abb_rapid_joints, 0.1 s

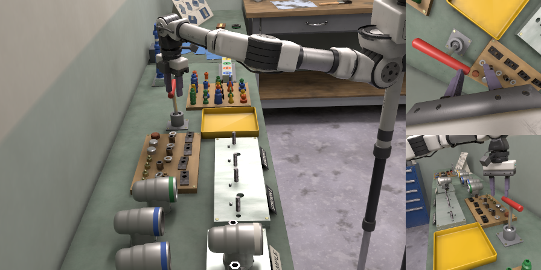R joints -18 104 93 68 75 90 87, 842 -184 170, 1 -4 -100, -69 73 -4, 43. Torso joints 624. Base. Camera 742 1249 746, 1 -89 -46, -100 2 -5
MoveAbsJ [-18.4,103.6,93.0,68.0,74.8,90.3,87.1], vmax, fine, tool0;
g_MoveTo 43.2;
Set_torso [624.4];
Set_base [0.0,0.0,0.0];

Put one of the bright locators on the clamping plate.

MoveAbsJ [-18.0,103.2,94.2,66.8,75.6,90.6,86.9], vmax, fine, tool0;
Set_base [1.7,1.6,0.0];
